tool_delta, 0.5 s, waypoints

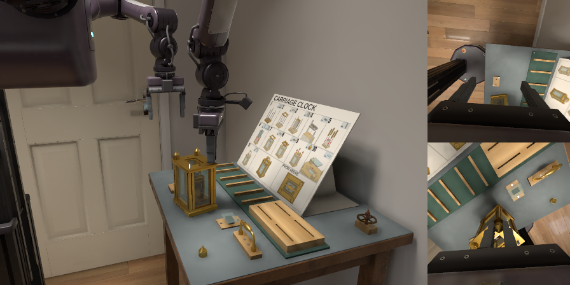R -6 257 747, -1 100 0, -14 0 -99, 16. L -153 189 971, 0 100 0, 95 0 33, 91. Base. Camera 411, 0 28 96, 100 0 0

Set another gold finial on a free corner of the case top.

R500500505500500523484 L500500500500500499500 B500500500
